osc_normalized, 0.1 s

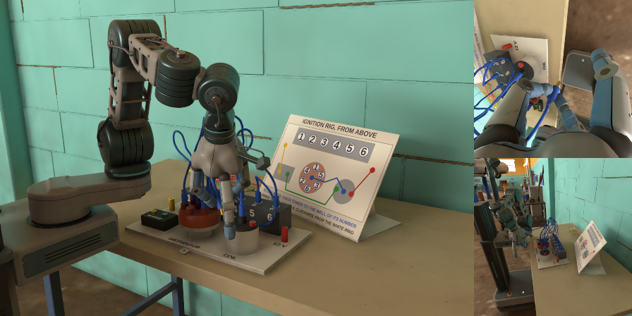R 211 -380 188, 25 26 -93, -80 60 -4, 9, tips 0 -14 155, 98 0 155, 0 14 157, -98 0 156. Base. Camera -454 -994 529, 73 62 -27, 64 -77 -2

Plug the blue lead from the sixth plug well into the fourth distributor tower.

[-0.003, 0.101, -0.008, 0.045, -0.034, -0.135, 1.00, 0.000, 0.000, 0.000, 0.000, 0.000, 0.000, 0.000, 0.000, 0.000, 0.000, 0.000, 0.000, 0.000, 0.000, 0.000]
